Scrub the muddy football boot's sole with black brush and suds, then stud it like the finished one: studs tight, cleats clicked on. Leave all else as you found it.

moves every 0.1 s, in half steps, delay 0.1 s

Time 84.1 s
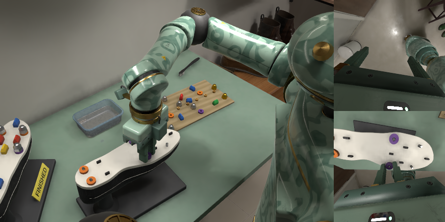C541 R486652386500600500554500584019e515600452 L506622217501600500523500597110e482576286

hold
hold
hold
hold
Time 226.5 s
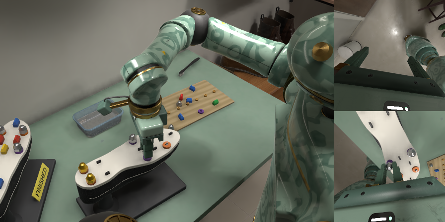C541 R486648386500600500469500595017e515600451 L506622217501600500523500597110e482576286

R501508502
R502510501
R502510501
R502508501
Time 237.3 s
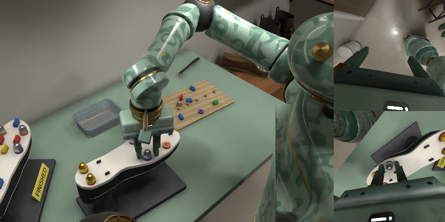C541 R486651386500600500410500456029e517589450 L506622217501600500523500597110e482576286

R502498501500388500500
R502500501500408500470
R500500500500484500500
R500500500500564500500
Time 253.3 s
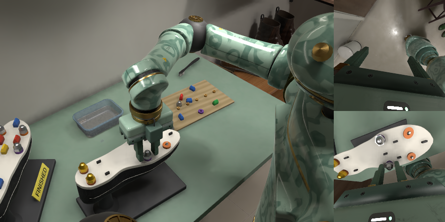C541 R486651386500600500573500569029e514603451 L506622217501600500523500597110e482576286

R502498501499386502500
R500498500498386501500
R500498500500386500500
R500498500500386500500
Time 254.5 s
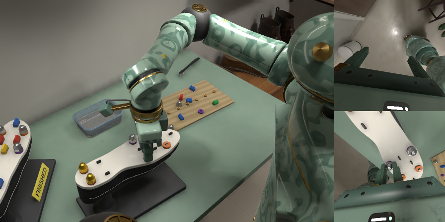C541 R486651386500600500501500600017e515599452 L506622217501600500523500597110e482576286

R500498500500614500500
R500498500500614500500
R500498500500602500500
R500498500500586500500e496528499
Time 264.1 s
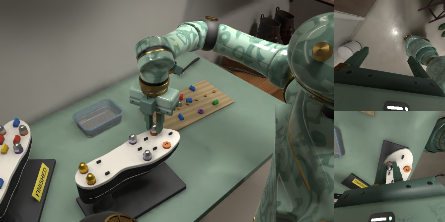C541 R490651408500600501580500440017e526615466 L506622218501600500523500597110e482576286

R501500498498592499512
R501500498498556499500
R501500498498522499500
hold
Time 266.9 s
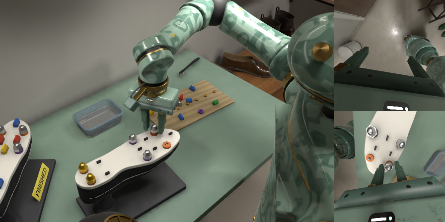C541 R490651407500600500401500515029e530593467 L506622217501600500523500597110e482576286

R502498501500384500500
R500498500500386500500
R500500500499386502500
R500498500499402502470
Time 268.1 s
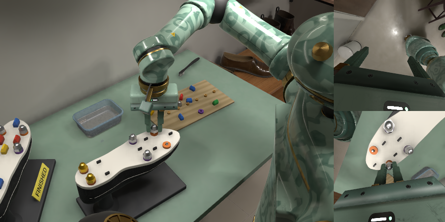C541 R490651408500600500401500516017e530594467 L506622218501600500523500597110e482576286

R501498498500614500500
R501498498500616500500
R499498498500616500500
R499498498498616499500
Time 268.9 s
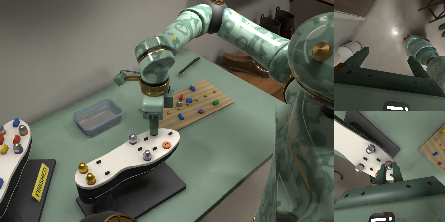C541 R490651407500600500525500597017e528601468 L506622218501600500523500597110e482576286

R498498499500616500500
R498498499500616500500
R498498499500616500500
R500498500500616500500e495534497
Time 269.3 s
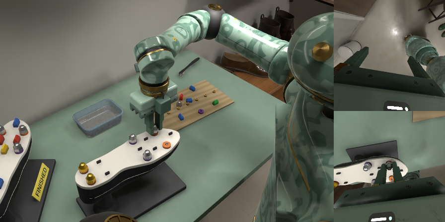C541 R490651407500600500589500546017e527606468 L506622217501600500523500597110e482576286

R500498500500616500500
R500498500500616500500
R500498500498614499500
R500498500499612498500
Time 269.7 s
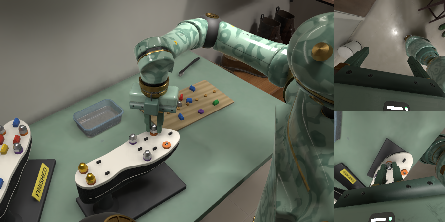C541 R490651407500600500594500465017e526613467 L506622217501600500523500597110e482576286

R500498500499606498500
R500498500501592498512
R502498501500556500500
hold
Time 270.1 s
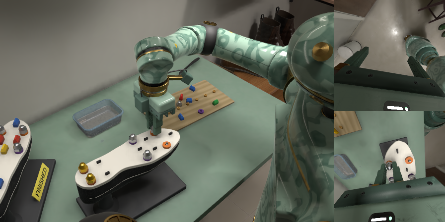C541 R490651407500600500548500412029e526617466 L506622217501600500523500597110e482576286

R502500499
hold
R500500500500500500500
hold
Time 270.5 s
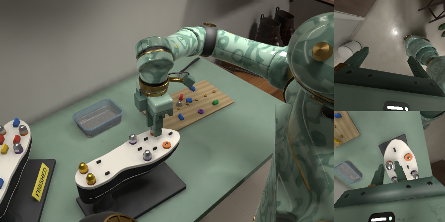C541 R490651407500600500545500411029e526617466 L506622217501600500523500597110e482576286

R502500501
hold
R502498499500492500500
R502498501500454500500
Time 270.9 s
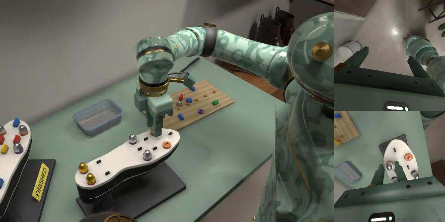C541 R490651407500600500545500411029e526617466 L506622217501600500523500597110e482576286

R502500501500412500500
R502500501500390500500
R502498501499386502500
R502498501499386502500
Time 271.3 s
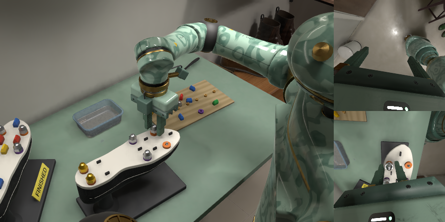C541 R490651407500600500589500455029e527612467 L506622217501600500523500597110e482576286

R500498500499386502500
R500498500500386500500
R500498500500386500500
R502500501499386502500
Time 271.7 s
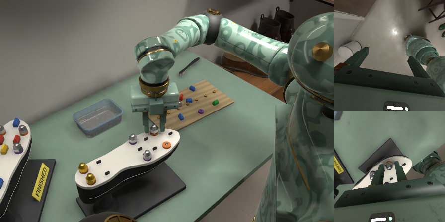C541 R490651407500600500593500536029e527606468 L506622217501600500523500597110e482576286

R502500501499386502500
R502498501499386502500
R500498500499386502500
R500498500499386502500
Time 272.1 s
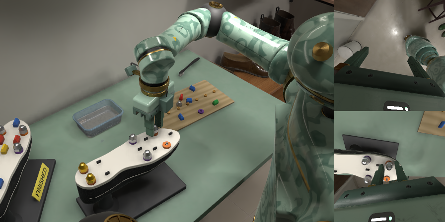C541 R490651407500600500536500593029e528601468 L506622217501600500523500597110e482576286

R500498500499386502500
R500498500500386500500
R502500501500386500500
R502500499499386502500
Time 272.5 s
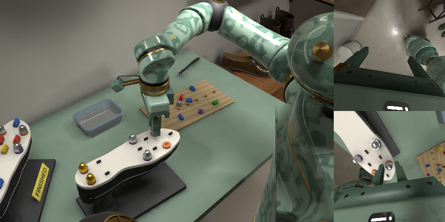C541 R490651407500600500456500590029e529597468 L506622217501600500523500597110e482576286

R502498501499386502500
R502498501499384502500
R500498500499384502500
R500500500500386500500
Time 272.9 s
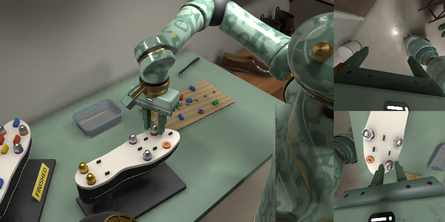C541 R490651407500600500404500527029e530593468 L506622217501600500523500597110e482576286

R500500500500386500500
R500498500500386500500
R502498501499386502500
R502498501499386502500
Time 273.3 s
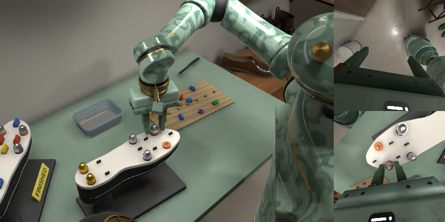C541 R490651407500600500415500447029e530590467 L506622217501600500523500597110e482576286

R502500501499402502470
R500500500500478500500
R502500501501562498500
R502500501501606498500
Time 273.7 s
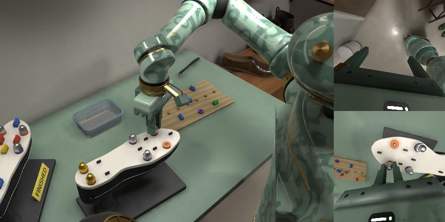C541 R490651407500600500442500419017e530589467 L506622217501600500523500597110e482576286

R502500501501614498500
R502500501501616498500
R502500501501614498500
R502500501501616498500
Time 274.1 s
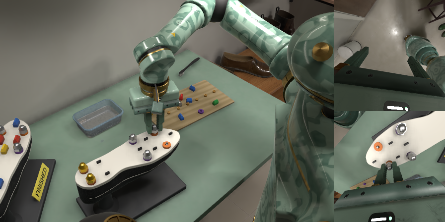C541 R490651407500600500401500487017e530592467 L506622217501600500523500597110e482576286

R502500501501616498500
R502500501501614498500
R502500501500614500500
R502500501500614500500
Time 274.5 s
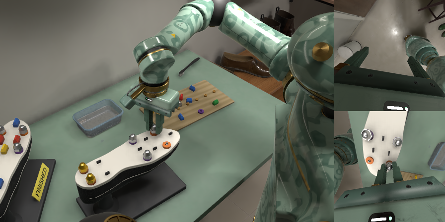C541 R490651407500600500424500565017e529596468 L506622217501600500523500597110e482576286

R502500499499614498500
R502500499499614498500
R502500499501614498500
R502500499500616500500
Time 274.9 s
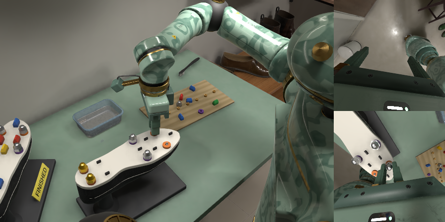C541 R490651407500600500497500600017e528600468 L506622218501600500523500597110e482576286

R502500499500614500500
R502500499499614498500
R502500499499616498500
R502500499499616498500
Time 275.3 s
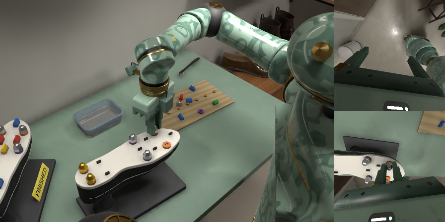C541 R490651407500600500572500569017e528604468 L506622218501600500523500597110e482576286

R502500499501614498500
R502500499501614498500
R502500499499614498500
R502500499498614499500
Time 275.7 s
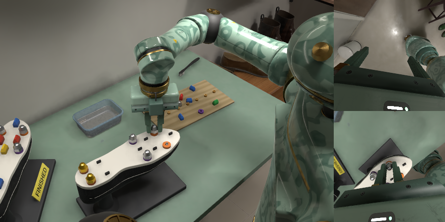C541 R490651407500600500600500493017e527610467 L506622217501600500523500597110e482576286

R502500499500614500500e495534495
R502500499501612498500
R502500499499604498512
R502500499498566499500
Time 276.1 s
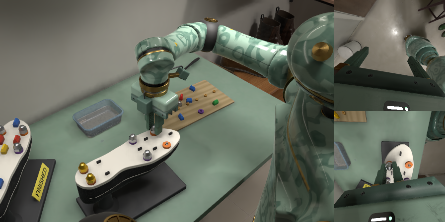C541 R490651407500600501562501422017e526616466 L506622217501600500523500597110e482576286

hold
hold
hold
R500498500500500500500
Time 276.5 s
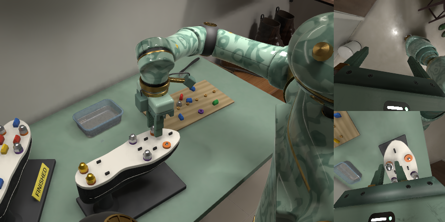C541 R490651407500600500546500411029e526617466 L506622217501600500523500597110e482576286

hold
hold
hold
R500500500500454500500
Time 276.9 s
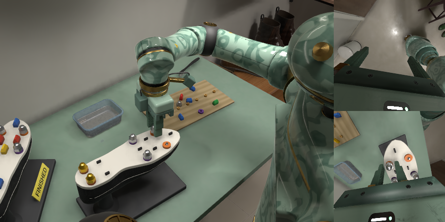C541 R490651407500600500546500411029e526617466 L506622217501600500523500597110e482576286

R499500502500408500500
R499498502500388500500
R500498500499384502500
R501498498499384502500
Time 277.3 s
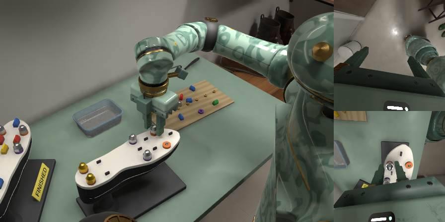C541 R490651407500600500589500455029e527611467 L506622217501600500523500597110e482576286

R502498499499386502500
R502500501499386502500
R502500501500386500500
R500498500500386500500
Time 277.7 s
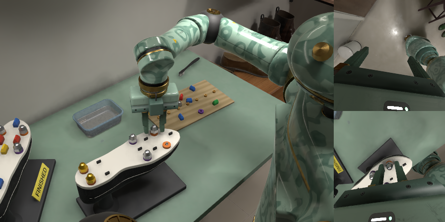C541 R490651407500600500593500536029e528606468 L506622217501600500523500597110e482576286

R500498500499386502500
R502498501499386502500
R502498501499386502500
R500498500499386502500
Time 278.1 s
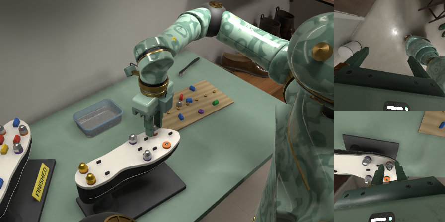C541 R490651407500600500536500593029e528601468 L506622217501600500523500597110e482576286

R500500500499384502500
R502500501499386502500
R502498501499386502500
R502498501500386500500
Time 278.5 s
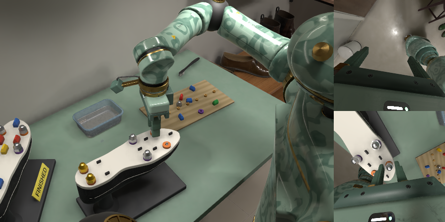C541 R490651407500600500455500589029e529597468 L506622217501600500523500597110e482576286

R500498500500386500500
R500500500499388502500
R502500501499386502500
R502498501499384502500
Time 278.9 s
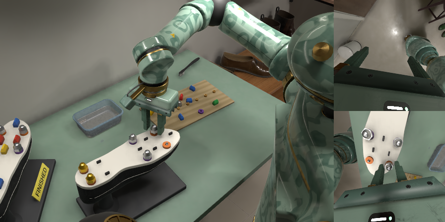C541 R490651407500600500403500526029e530593467 L506622217501600500523500597110e482576286

R500498500500386500500
R500498500500386500500
R502500501499388502500
R502500501499386502500
